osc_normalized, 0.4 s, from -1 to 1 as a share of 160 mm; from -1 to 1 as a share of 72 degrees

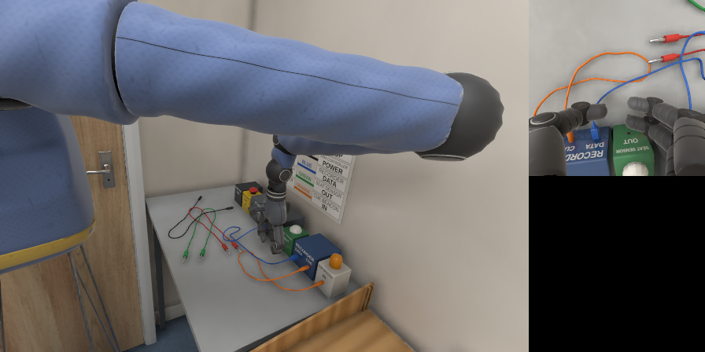R 636 -144 71, 2 2 -100, 35 94 3, 27, tips 0 -26 159, 15 24 160, -15 24 160. Base. Camera 102 -672 612, 62 69 -37, 76 -64 9

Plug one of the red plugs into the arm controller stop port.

[-0.045, 0.553, -0.003, 0.020, -0.029, -0.283, 0.41, 0.000, -0.040, -0.001, 0.000, 0.040, 0.000, 0.000, 0.041, 0.001, 0.000, 0.000, 0.000]
